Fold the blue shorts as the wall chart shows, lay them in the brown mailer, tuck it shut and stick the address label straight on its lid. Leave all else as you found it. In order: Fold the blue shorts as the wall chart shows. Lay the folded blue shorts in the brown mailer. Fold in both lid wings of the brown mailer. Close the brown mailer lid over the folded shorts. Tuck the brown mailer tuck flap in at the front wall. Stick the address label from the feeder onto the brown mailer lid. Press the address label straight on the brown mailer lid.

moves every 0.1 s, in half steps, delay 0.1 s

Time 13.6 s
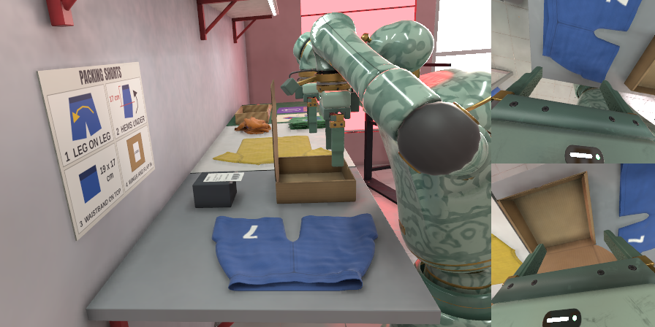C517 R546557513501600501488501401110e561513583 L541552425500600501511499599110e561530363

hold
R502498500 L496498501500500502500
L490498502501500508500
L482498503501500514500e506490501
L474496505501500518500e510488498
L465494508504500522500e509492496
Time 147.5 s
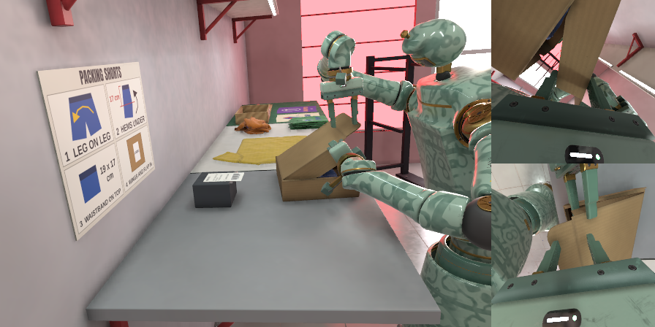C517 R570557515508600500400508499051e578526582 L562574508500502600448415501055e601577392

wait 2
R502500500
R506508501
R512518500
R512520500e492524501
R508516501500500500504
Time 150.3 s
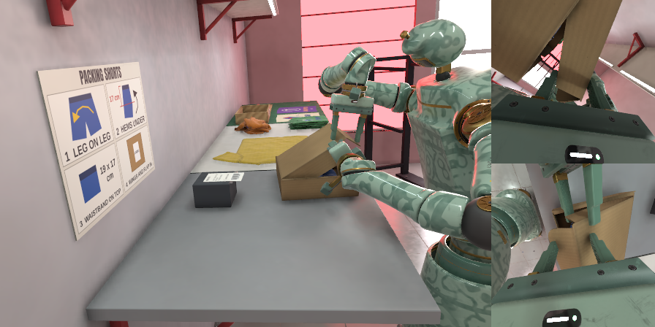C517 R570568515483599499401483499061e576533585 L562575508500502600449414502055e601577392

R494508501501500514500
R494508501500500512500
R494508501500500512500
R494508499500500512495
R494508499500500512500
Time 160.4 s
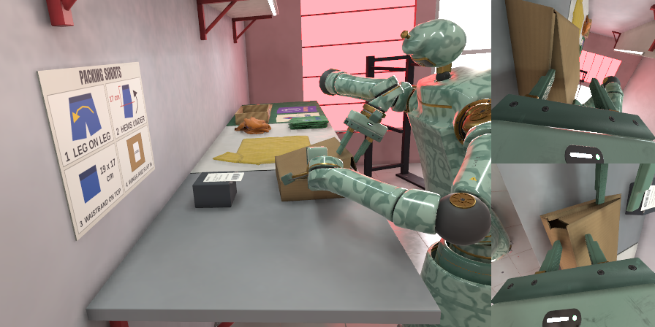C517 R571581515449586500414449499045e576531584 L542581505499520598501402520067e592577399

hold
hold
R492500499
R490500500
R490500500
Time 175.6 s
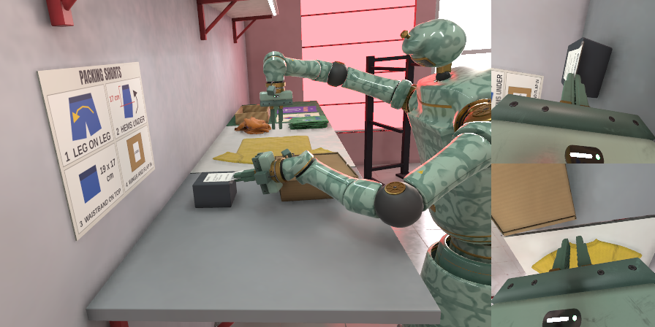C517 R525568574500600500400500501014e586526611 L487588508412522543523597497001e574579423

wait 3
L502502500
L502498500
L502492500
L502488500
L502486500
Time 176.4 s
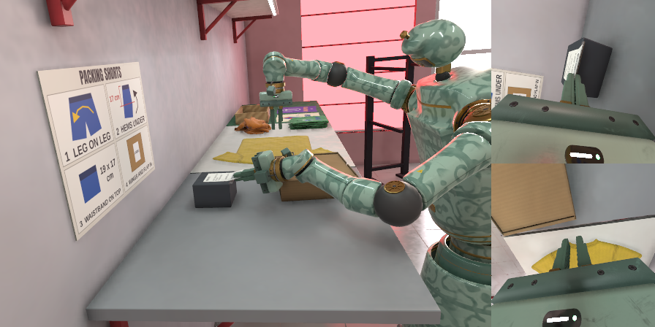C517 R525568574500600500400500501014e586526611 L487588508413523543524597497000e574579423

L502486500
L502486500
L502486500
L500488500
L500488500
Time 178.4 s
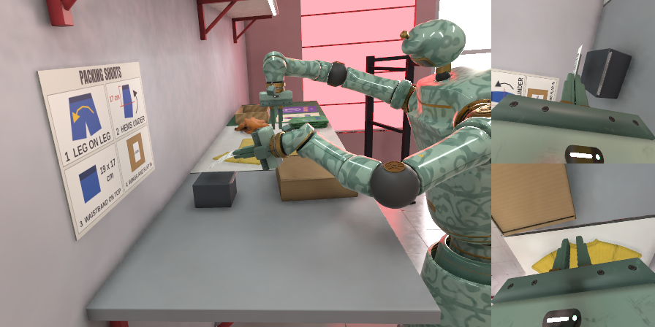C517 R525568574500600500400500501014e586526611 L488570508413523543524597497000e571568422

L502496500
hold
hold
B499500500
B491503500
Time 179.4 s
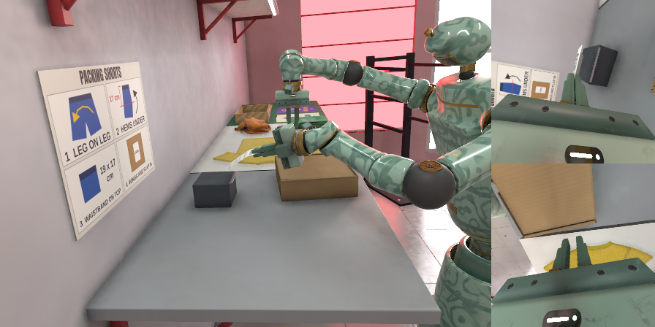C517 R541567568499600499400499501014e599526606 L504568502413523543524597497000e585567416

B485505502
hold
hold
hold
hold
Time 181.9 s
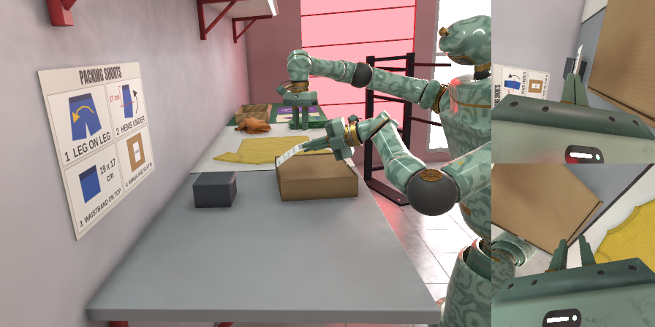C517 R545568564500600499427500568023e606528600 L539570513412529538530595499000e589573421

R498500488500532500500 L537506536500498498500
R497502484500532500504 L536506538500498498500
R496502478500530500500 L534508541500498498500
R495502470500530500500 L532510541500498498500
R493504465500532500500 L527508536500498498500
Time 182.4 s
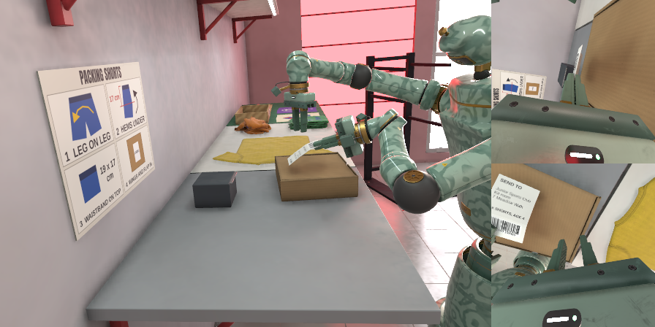C517 R543569559500600500450500586027e604529597 L549573523412530536532595499000e588578434

R493506461500532500504 L522506531500498498500
R492506457500530500500 L517504523500498498500
R491506453500530500500 L511502516e500500520
R493506448500532500500 L506500509e498496509
R493506448500532502503
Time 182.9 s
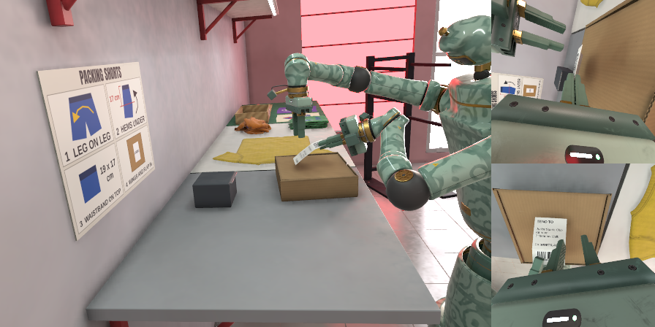C517 R541571548500600500478500597031e600531588 L553574530412532534534594499000e588581444

R492508455500526502500
R493506463500522500500 L502498500
R495504470500516500500
R496502478498510500500
R500500490498506500500
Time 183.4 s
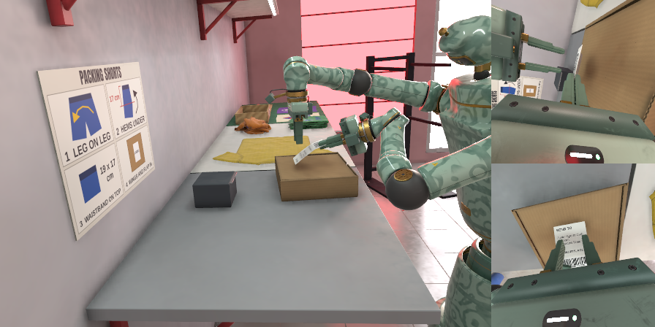C517 R539572537500600500499500600034e597532578 L553574530412532534534594499000e587580445

R502498498
hold
hold
L501504504502498500500
L499508508502496500500
L499510508
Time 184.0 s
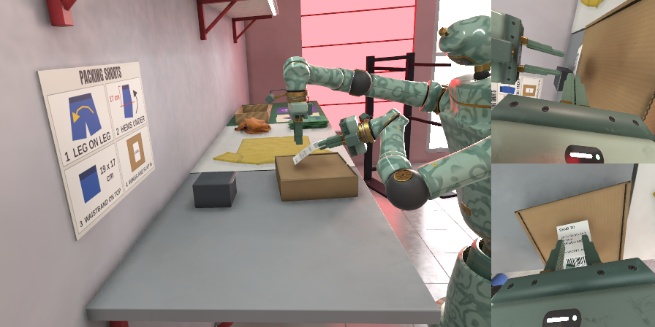C517 R539572536500600500501500600034e597532577 L553575531411532534534594500000e588581445

L501510504
L502508500
L502508498
L502508500
L502508500
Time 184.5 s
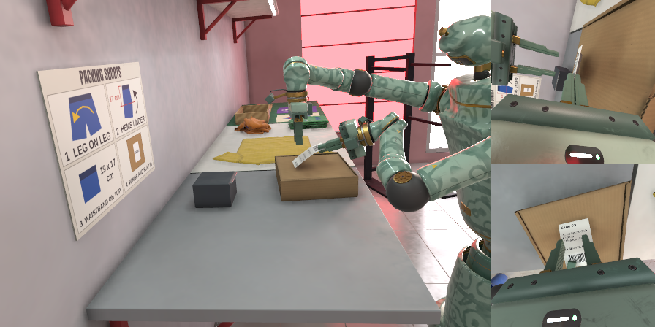C517 R539572536500600500501500600034e597532577 L553578532411532533534594501000e588582446

L504508499499500496500
L506508499499500494500
L508508501499500494500
L508508501501500494500
L508510501501500492500
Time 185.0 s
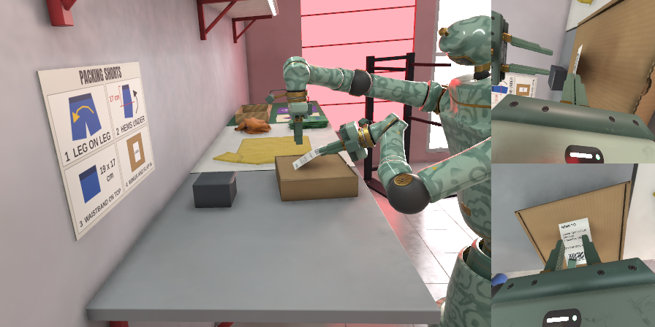C517 R539572536500600500501500600034e597532577 L554581532413536533538593500000e589584446

L508512501500500490500
L506512499500500490500
L506512499500500490500
L506512499500500490500
L506514501500500490500
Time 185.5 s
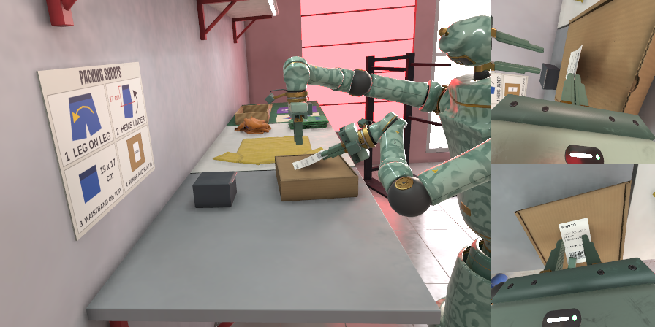C517 R539572536500600500501500600034e597532577 L556584532416544533546589501000e590586447

L504512501498500490500
L502508500499500492500
L502506500501500494500
L502508500501500494500e497496496
L502508500501500494500
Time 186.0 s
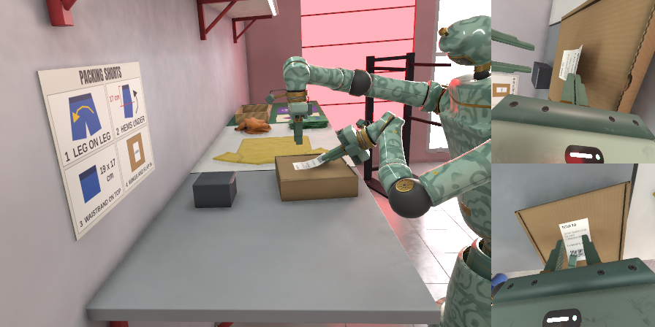C517 R539572536500600500501500600034e597532577 L556587532420550533553585501000e590587447

L500508500499500494500
L500508500499500492500
L500506500501500494500
L502502500501500496500
L502500500
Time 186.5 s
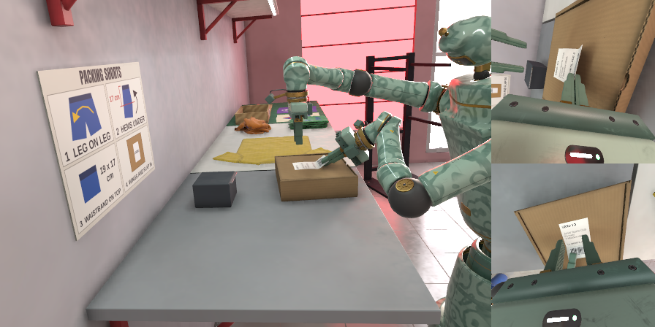C517 R539572536500600500501500600034e597533577 L556589532423555533558581501000e590587447

hold
hold
R500508500500500500503
R498520502
R500532502
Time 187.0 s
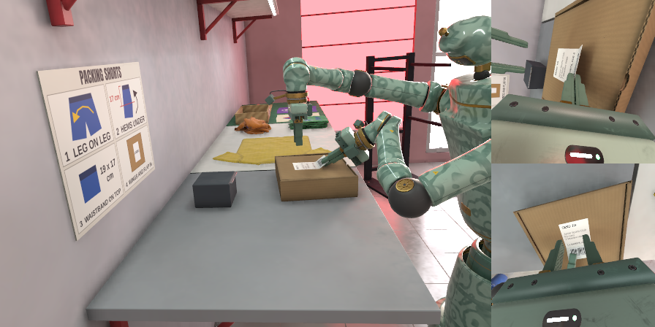C517 R538574536500600500501500600037e597533577 L556590532424555533559581501000e590587447

R500540502
R500544502e496536513
R500546502
R502544502
R502536502
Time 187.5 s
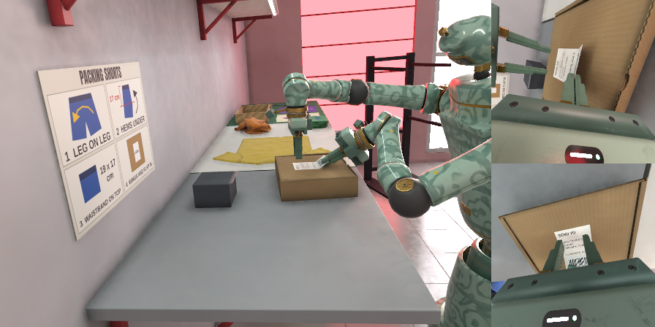C517 R538586537500600500501500600037e596541580 L556590532424555533559581501000e590587447

R500526500
R502520500
R502512500
R500508500
R502506500
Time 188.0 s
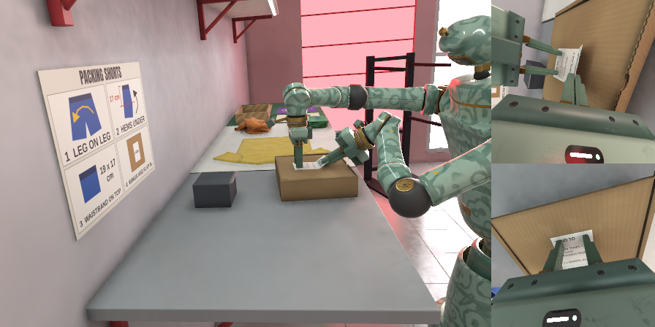C517 R538592537500600500501500600037e595545581 L556590532424555533559581501000e590587447

R502508500
R502508500500500500500
hold
hold
L500496500500500500514
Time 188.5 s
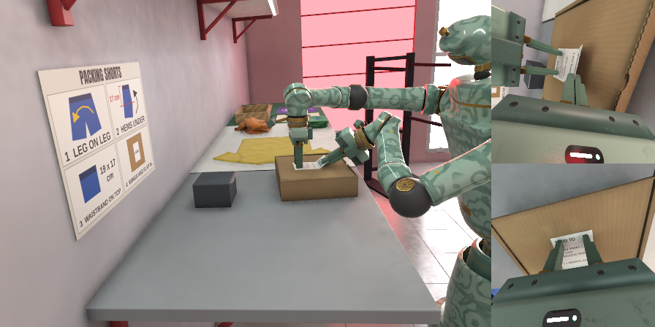C517 R538592537499600500501500600037e595545581 L556590532424555533559581501000e590587447

L498494500
L498496500
L498496500
hold
L500498500
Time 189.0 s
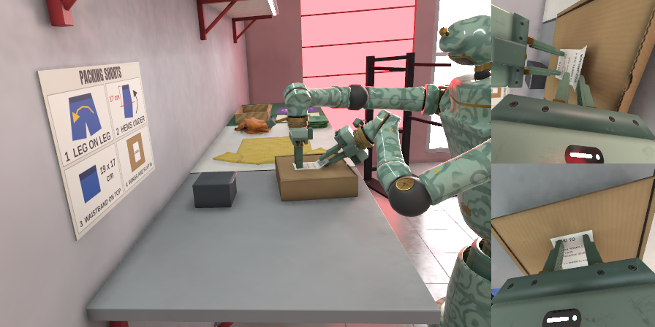C517 R538592537499600500501500600037e595546581 L555588532424555533559581501014e590586447

L506494499
L513490495
L521486492
L524482489
L521478484
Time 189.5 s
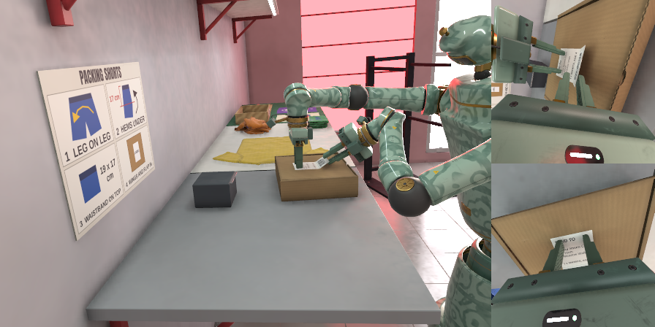C517 R538592537499600500501500600037e595546581 L559586530424555533559581501014e590586447

L514476475498500500510
L508478464
L504478457500500500516
L499480451
L497480450500500500506
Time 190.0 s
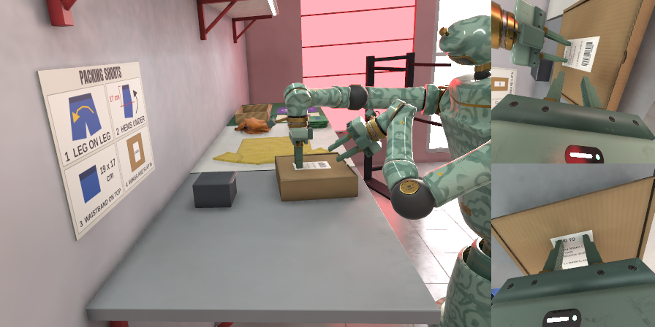C517 R538592537499600500501500600037e595546581 L562580521424555534559581500032e590586443

L495480452
L494480454500500500505
L492482457
L492482457498498500505
L490482455
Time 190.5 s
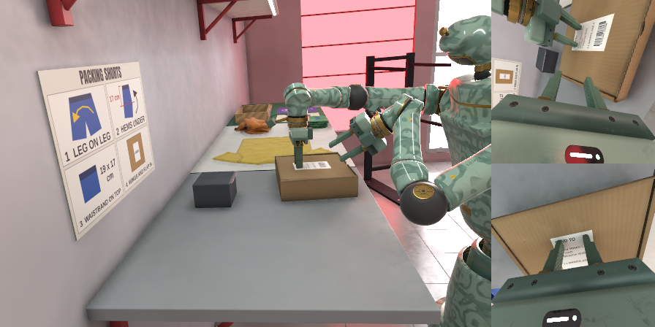C517 R538592537499600500501500600037e595546581 L561575508424555534559581500048e590583431

L490482455500500500503
L488482455
L488484457500500500503
L487486462
L488490468
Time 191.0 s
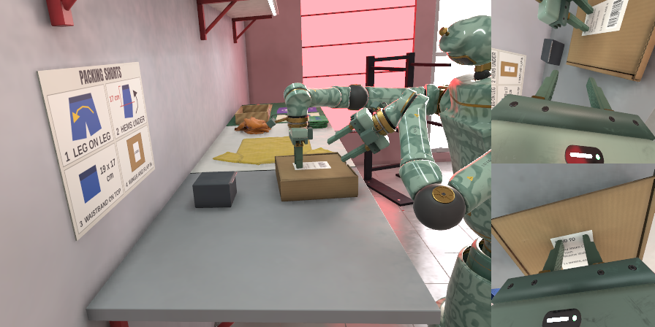C517 R538592537499600500501500600037e595546581 L558570496424555533559581500054e592580419

L491492475
L493494483
hold
hold
L500500500
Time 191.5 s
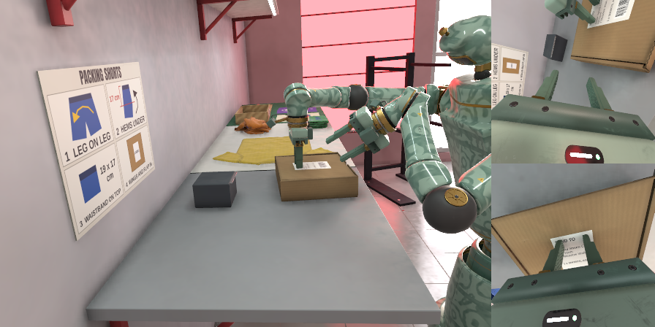C517 R538592537499600500501500600037e595546581 L556568491424555533559581500054e594579414

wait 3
L498500500
hold
hold
L500500502
hold
hold
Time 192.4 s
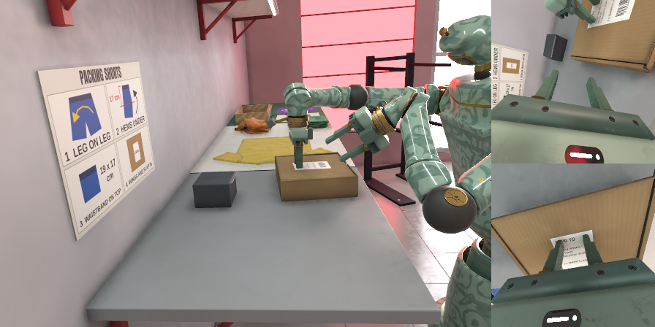C517 R538592537499600500501500600037e595546581 L556568491424555533559581500054e594579414

R502498500
R504490499500500498479
R512482500
R524482500
R530494498
R528504499
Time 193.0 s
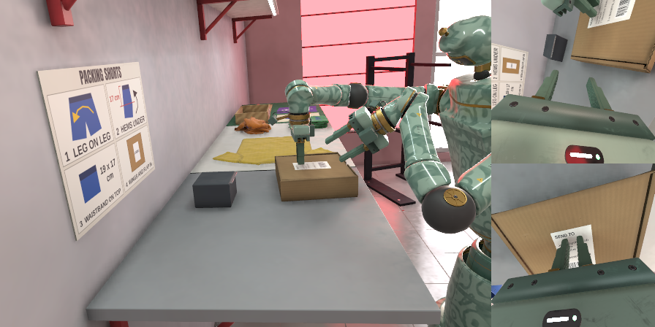C517 R541589537500600500501500600016e596544583 L555568491424555533559581500054e594579414

R516510501
R506512501
R502514500
R500512500
hold
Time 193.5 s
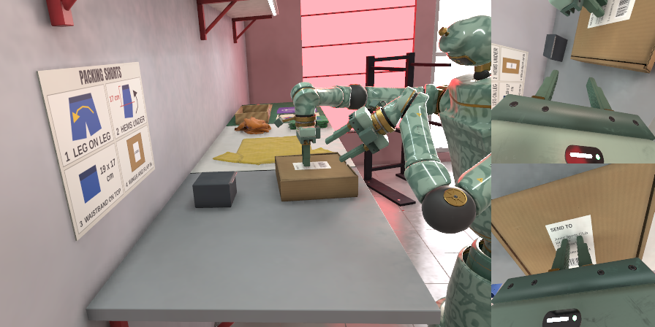C517 R545592537500600500501500600016e597546586 L555568491424555533559581500054e594579414

hold
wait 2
R500496500
R502488500500500500522
R514482499
R526484499
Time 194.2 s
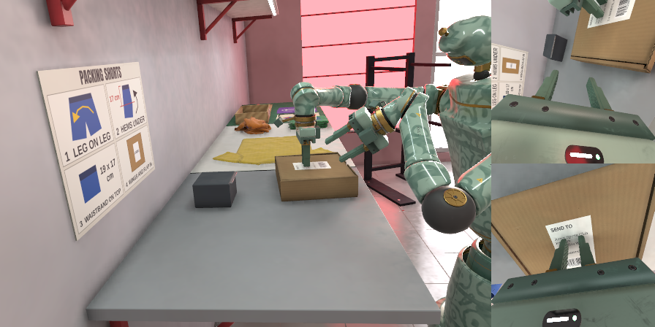C517 R545591537500600500501500600036e597545586 L555569491424555533559581500054e594580414

R531494500
R526504499
R516510501
R506512501
R502512500
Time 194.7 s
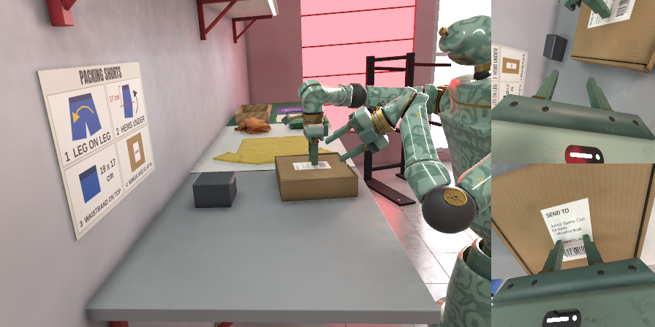C517 R551591537500600500501500600038e598546591 L555568491424555533559581500054e594579414

R502512500
hold
R502506500
L500500500
R502504500
R502496500
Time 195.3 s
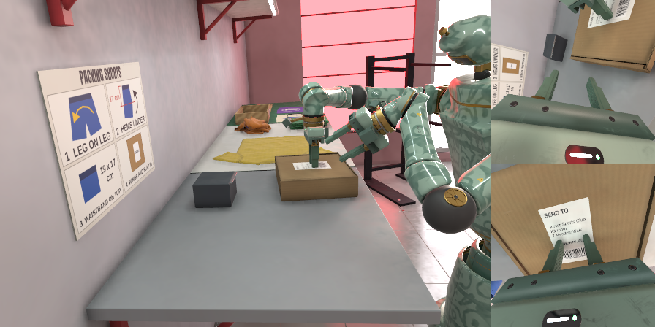C517 R551592537499600500501500600038e598547591 L555568491424555533559581500054e594580414

R504488499
R518482499
R535482500
R541492501e508510523
R539504501
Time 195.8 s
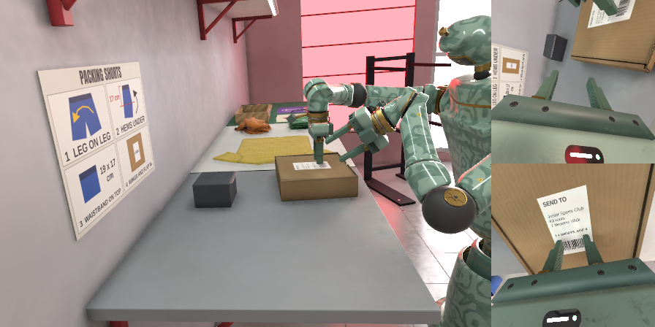C517 R556589537499600500501500600038e599545593 L555568491424555533559581500054e594579414

R524512500
R510514498
R502514500
R500512500
R502506500
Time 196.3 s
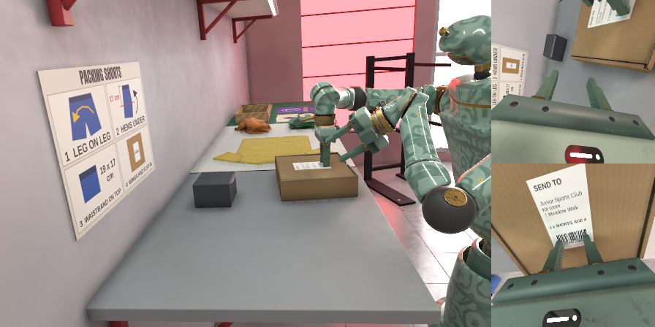C517 R560592537500600500501500600038e600549596 L555568491424555533559581500054e595580414

R502506500
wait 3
R502498500500500498503 L500498500500500500503
R502488500500500498506 L500498500500500500508
R502472500
R502460500498500500508 L502498500500500500508
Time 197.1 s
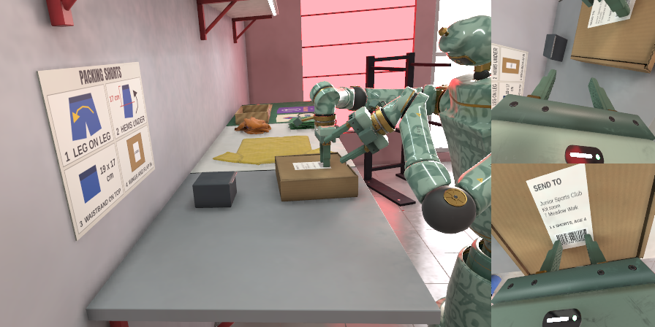C517 R560592537500600500501500600044e600548596 L555568491424555533559581500062e594579414

R502452502
R501446504500500500509 L502500500500500500508
R501444508
R500444512500500500511 L502500500500500500508
R501446518
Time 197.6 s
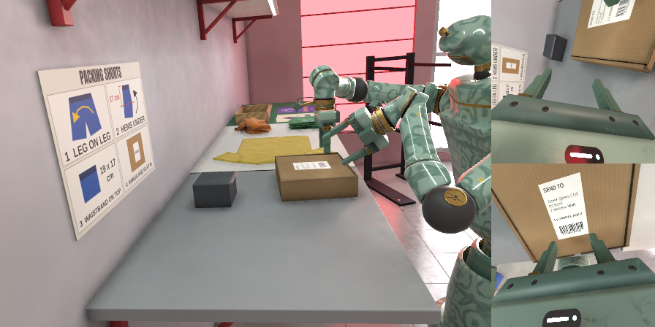C517 R560579538500600500501500600061e600540596 L555568491424555533559581500078e594579414

R500446522500500500511 L500498500500500500508
R501446526
R501448528500500500513 L502498500500500500508
R500448533
R501450536502500500509 L502500500500500500505
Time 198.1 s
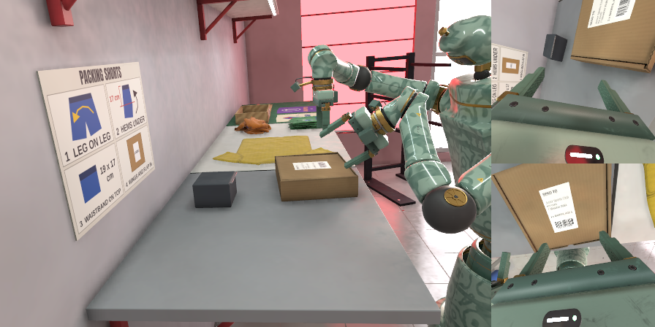C517 R560564544500600499501501600096e604530598 L555568491424555533559581500102e594579414

R500456535
R500464531500500502505 L502498500500500500503
R500474524
R501482516500500500500
R501490508
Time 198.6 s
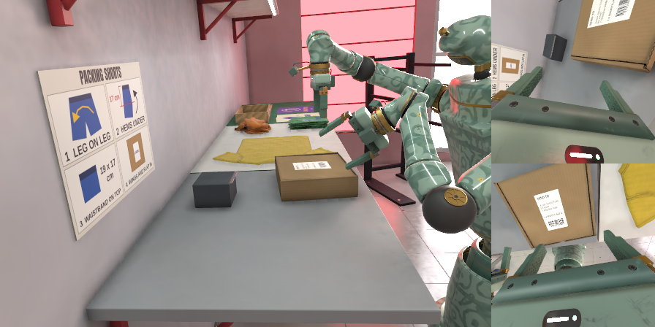C517 R559554553499600500501500600110e608522601 L555568491424556533559581500110e595579414

hold
hold
hold
hold
hold
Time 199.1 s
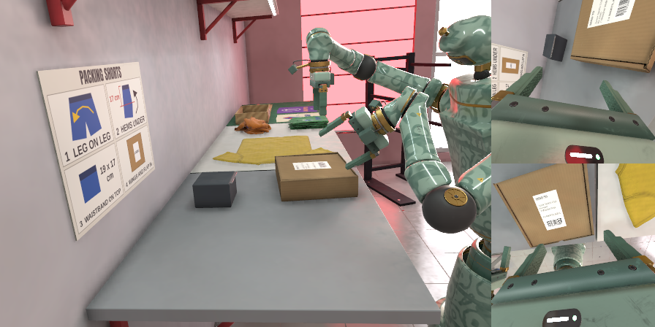C517 R559552554500600500501500600110e609521601 L555568491424556533559581500110e594579414

hold
hold
hold
hold
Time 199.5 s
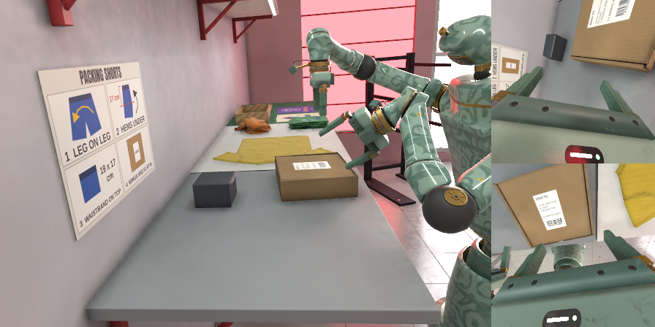C517 R559553554500600500501500600110e609521601 L555568491424556533559581500110e594579414

hold
L502498500
hold
hold
hold
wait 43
done
